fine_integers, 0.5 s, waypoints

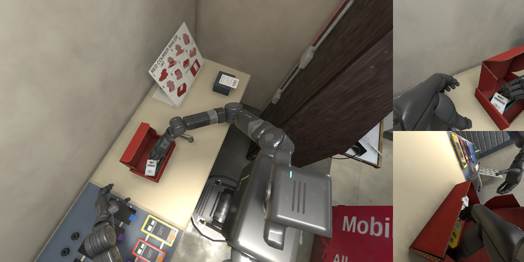R 496 -91 898, 47 2 -88, -4 100 0, 82, tips 15 -2 124, 21 95 126, 4 95 126, -13 96 122, -28 97 106. L 521 181 1033, -8 -53 -85, -99 14 0, 83, tips 15 2 125, 21 -96 126, 4 -96 126, -13 -97 121, -27 -93 108. Base. Camera 207 99 1873, 14 -36 -92, -91 -41 2
49570,-9099,89825,-564,26482,112,8248,1468,-224,12449,2075,9540,12556,416,9509,12550,-1286,9589,12192,-2789,9699,10616,52056,18137,103307,17490,-20216,5040,8344,1492,238,12455,2138,-9598,12567,417,-9615,12565,-1280,-9659,12143,-2669,-9335,10755,0,0,0

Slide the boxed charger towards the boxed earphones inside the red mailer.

44524,-11497,98355,-211,26792,24,7745,1468,177,12450,2069,9138,12556,416,9110,12550,-1286,9191,12191,-2787,9388,10722,52063,18181,103298,17496,-20222,5035,8313,1499,228,12458,2133,-9618,12563,422,-9635,12565,-1276,-9679,12141,-2755,-9634,10632,6,1,0
